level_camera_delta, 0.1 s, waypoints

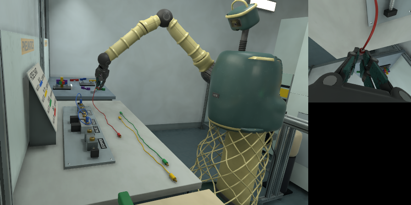R -363 278 1501, -23 83 51, -95 -30 7, 14. Camera 448, 2 24 97, 100 -10 0

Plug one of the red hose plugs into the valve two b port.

R518497462485511505487
